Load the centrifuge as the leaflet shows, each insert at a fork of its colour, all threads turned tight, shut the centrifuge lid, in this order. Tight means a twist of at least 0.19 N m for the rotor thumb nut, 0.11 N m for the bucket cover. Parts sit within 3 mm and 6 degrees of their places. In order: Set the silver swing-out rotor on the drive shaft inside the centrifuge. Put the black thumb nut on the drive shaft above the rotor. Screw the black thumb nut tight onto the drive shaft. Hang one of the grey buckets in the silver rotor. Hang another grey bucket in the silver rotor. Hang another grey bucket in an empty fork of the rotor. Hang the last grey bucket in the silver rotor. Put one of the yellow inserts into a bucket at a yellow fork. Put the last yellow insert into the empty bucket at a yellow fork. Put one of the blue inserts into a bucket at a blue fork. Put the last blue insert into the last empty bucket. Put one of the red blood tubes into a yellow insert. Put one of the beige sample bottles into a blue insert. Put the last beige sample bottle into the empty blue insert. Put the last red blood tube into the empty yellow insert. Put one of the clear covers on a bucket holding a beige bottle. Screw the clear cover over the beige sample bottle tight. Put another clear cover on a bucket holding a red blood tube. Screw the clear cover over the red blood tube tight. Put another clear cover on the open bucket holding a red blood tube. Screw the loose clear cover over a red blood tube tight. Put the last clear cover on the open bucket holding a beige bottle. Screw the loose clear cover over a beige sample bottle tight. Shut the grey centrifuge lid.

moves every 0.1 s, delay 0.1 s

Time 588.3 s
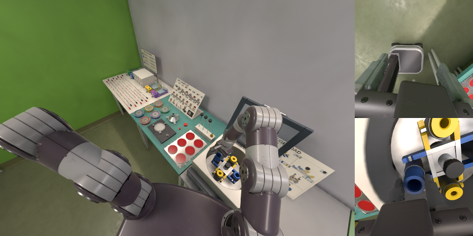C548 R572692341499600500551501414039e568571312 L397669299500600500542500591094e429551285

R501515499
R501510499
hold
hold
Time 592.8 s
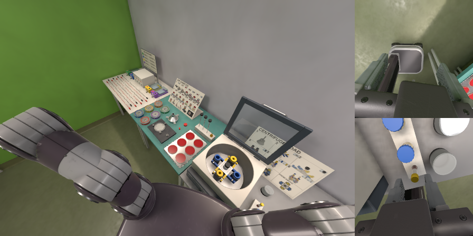C547 R599711250500600500558500418040e625590252 L396669300500600500542500591094e428551286

Re477491497
Re478491497
Re470490496
hold
R500500501
Re477493498
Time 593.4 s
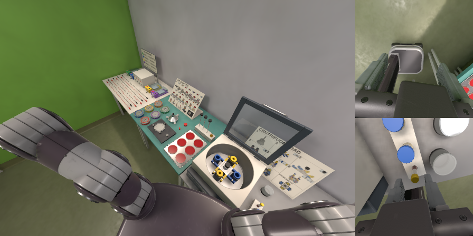C547 R599711250500600500558500418040e625590252 L396669300500600500542500591094e428551286

Re478491497
Re477491496
Re477491496
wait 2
R500506499
R500513498
R500515498
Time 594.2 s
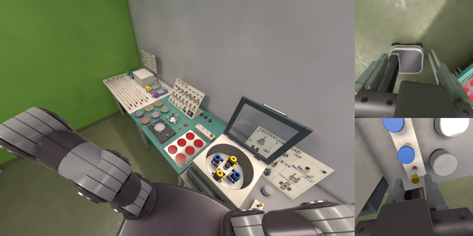C547 R599713250500600500558500418040e625591252 L396669300500600500542500591094e429551286

R499513499
R499507500
R500501500
hold
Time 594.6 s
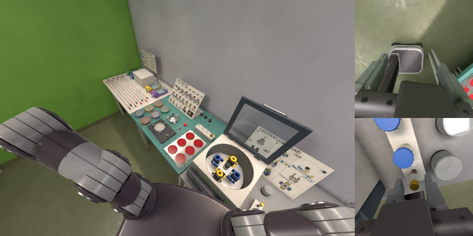C547 R599718250500600500558500418040e627597252 L396669300500600500542500591094e428551286

R500499500500500500471
hold
hold
R500500500
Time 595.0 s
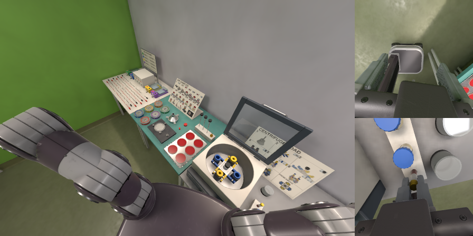C547 R599718250500600500558500418015e627597252 L396669300500600500542500591094e428551286

hold
R500500500500500500496
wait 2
R500492500
R500482500
R500473500
R500467502
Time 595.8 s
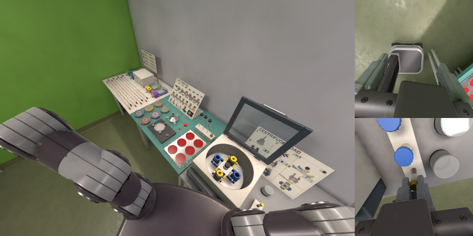C547 R599714250500600500558500418015e626593252 L396669300500600500542500591094e428551286

R500460508500499500500
R501454516e468444519
R502453525500498500500e454442525
R504455531e446446523
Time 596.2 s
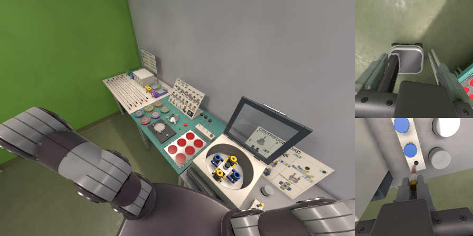C547 R599697253501600500558499419015e616573256 L396669300500600500542500591094e428551286

R506457534501498501500e447453518
R506458536501497501500e450461511
R504461538e449470505 Le498500500
R500465540e456479504
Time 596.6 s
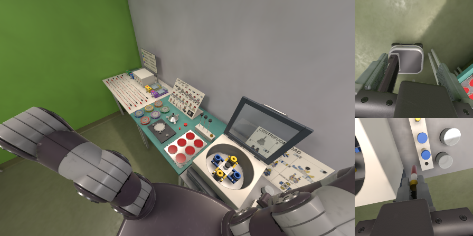C547 R601677268501600500561500421015e593551264 L397669300500600500542500591094e429551286

R489473544e465486508
R479482545e474492513
R471493544e480498518
R465501543501499501500e482502523
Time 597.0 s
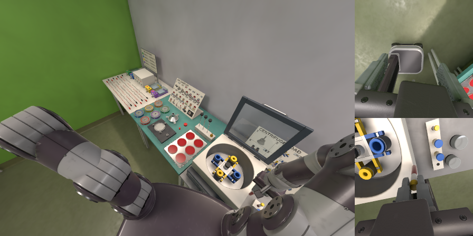C547 R597665286501600500562499421015e577544267 L397668300500600500542500591094e429551286

R463506541e483506527
R462510539501500501500e484509529
R464513537e484513529 Le499500500
R467514533
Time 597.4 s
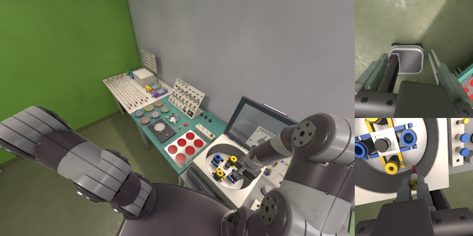C547 R581667304501600499562499421015e569546279 L397668300500600500542500591094e429551286

R477514522
R487514512
R495509505
hold
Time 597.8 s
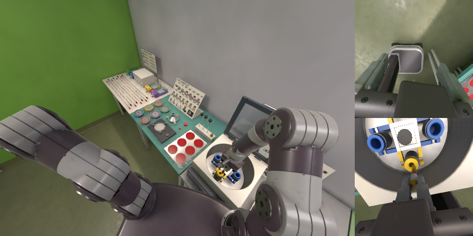C548 R570673314501600500562499421015e565552288 L397668299500600500542500591094e429550286

hold
hold
R499505499e502501510 Le494496502
R499510499501500501500
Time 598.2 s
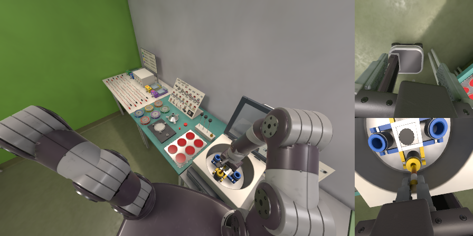C547 R570674314500600500562500421015e565552289 L397668300500600500542500591094e428550286

R500514500
R501516499
R501519499
R501522499
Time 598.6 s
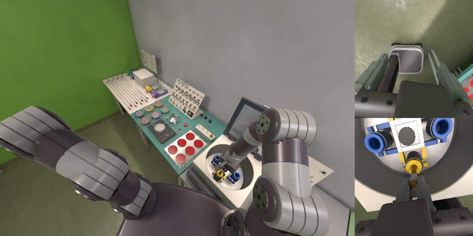C548 R569682314499600501562501421015e566558295 L397670299500600500542500591094e427551286

R501523499
R501523499500500500500
R500518499
R500512499
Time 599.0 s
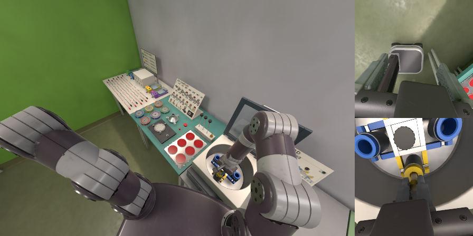C548 R570692314499600501562501421015e568567301 L397670299500600500542500591094e427551286

R501505499
hold
hold
hold
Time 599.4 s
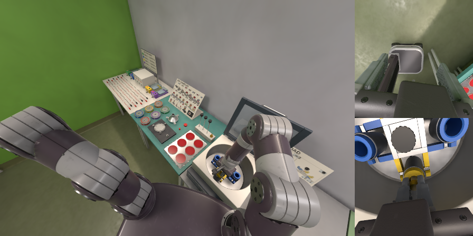C547 R570695314499600501562501421015e568570302 L397670300500600500542500591094e427551287

R501500499500500500515
hold
hold
hold
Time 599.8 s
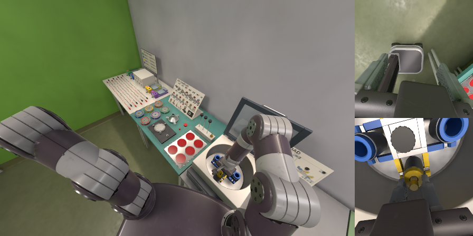C548 R570695314499600501562501421030e568570302 L397670299500600500542500591094e427551286

hold
hold
hold
hold
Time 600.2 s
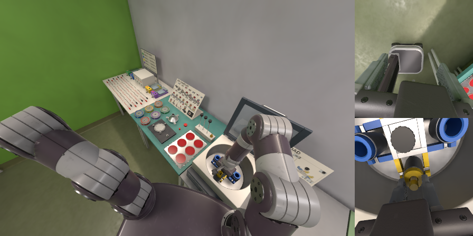C548 R570695314499600501562501421030e568570302 L397670299500600500542500591094e427551286

hold
hold
R500492500
R501483499
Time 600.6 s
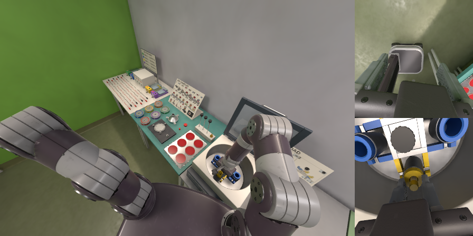C548 R569695314499600501562501421030e568570302 L397670299500600500542500591094e427551286

R504480496499500499500
R509481491499500499522
R519484481
R529487471
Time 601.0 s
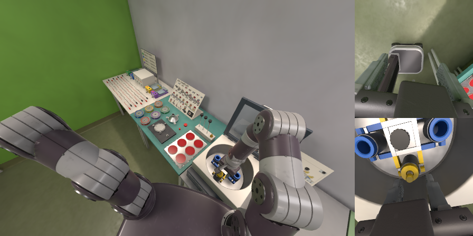C548 R572687312500600500562500421052e568563299 L397670299500600500542500591094e427551286

R535491465
R537493462
R538494461
R538495461
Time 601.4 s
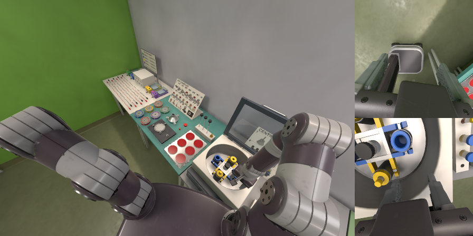C547 R587684296500600501562500421052e580558290 L396670300500600500542500591094e427551287

R535498460
R533502458e527503464
R528511457500500500500e532511468
R523521459e534520472
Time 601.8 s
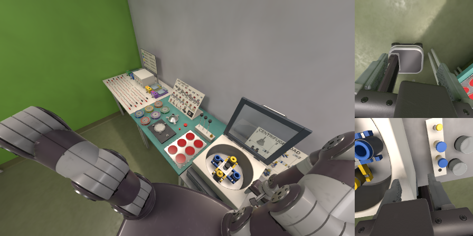C547 R602685278499600501562501422052e595558276 L397670300500600500542500591094e427552287

R519532461e535532475
R513539468
R507543475
R504541481
